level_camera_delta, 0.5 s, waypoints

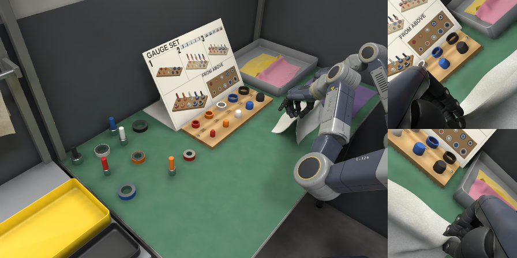R 477 686 998, -4 100 0, -80 -3 60, 0, tips 14 40 124, 21 51 126, 3 50 125, -13 47 121, -28 49 109. L 354 661 860, 1 100 6, 63 4 -78, 0, tips 16 -29 123, 21 -43 123, 4 -42 123, -12 -47 121, -28 -88 110. Base. Camera 1602, 0 65 76, 100 0 0

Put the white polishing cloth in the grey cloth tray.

R506378499494507499500t506538479i498478489m502491495r500501500l500500500 L495400507501505492500t503467486i497516491m501505496r500500500l500499500 B500500500
